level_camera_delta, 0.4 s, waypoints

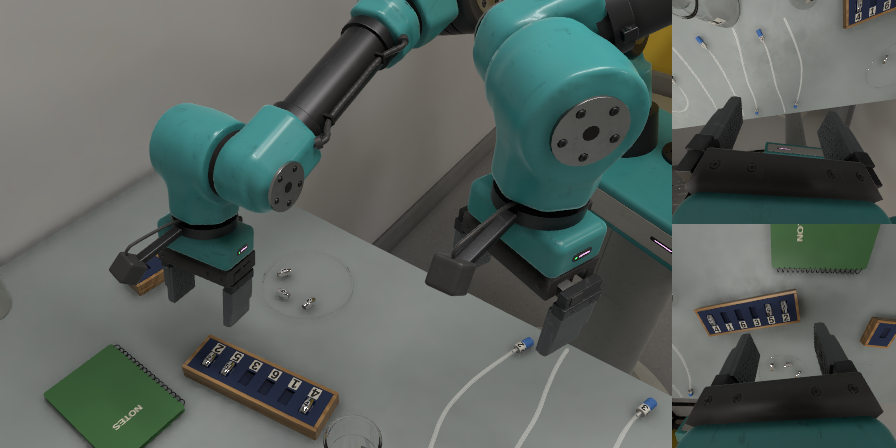R -154 547 490, -9 98 -16, -88 0 48, 68. L 148 404 364, 0 100 0, -52 0 85, 94. Camera 664, -1 66 75, 100 1 0

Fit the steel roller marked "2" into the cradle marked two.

R508487515503500499526 L500500500
